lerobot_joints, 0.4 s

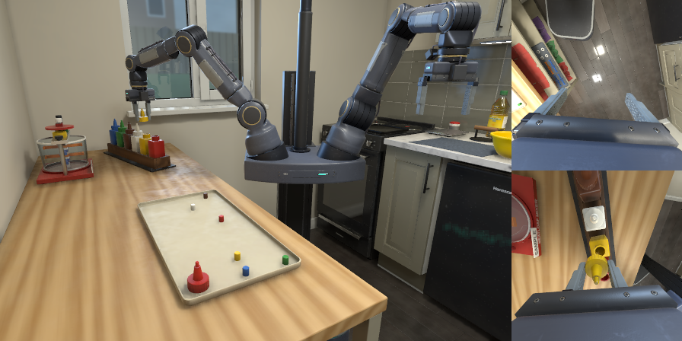R joints 91 20 -32 69 20 77 -163, -97 -679 215, 0 1 -100, -67 74 1, 40. L joints 0 10 -1 86 -20 83 1, 430 308 305, 0 0 -100, 0 100 0, 110. Torso joints 582. Base. Camera 1267 -188 395, -96 0 -29, 0 100 0
{"right_j1.pos": 90.7, "right_j2.pos": 20.1, "right_j3.pos": -31.5, "right_j4.pos": 68.7, "right_j5.pos": 20.1, "right_j6.pos": 76.9, "right_j7.pos": -162.7, "right_grip.pos": 36, "left_j1.pos": 0.4, "left_j2.pos": 10.3, "left_j3.pos": -0.7, "left_j4.pos": 86.4, "left_j5.pos": -20.0, "left_j6.pos": 83.4, "left_j7.pos": 1.3, "left_grip.pos": 100, "t1.pos": 581.6, "forward.pos": 0.0, "left.pos": 0.0, "turn_left.pos": 0.0}

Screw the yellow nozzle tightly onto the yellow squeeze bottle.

{"right_j1.pos": 92.7, "right_j2.pos": 21.1, "right_j3.pos": -31.2, "right_j4.pos": 68.6, "right_j5.pos": 21.2, "right_j6.pos": 75.8, "right_j7.pos": -166.6, "right_grip.pos": 28, "left_j1.pos": 0.4, "left_j2.pos": 10.3, "left_j3.pos": -0.7, "left_j4.pos": 86.4, "left_j5.pos": -20.1, "left_j6.pos": 83.4, "left_j7.pos": 1.3, "left_grip.pos": 100, "t1.pos": 581.6, "forward.pos": -0.2, "left.pos": -0.1, "turn_left.pos": 0.0}
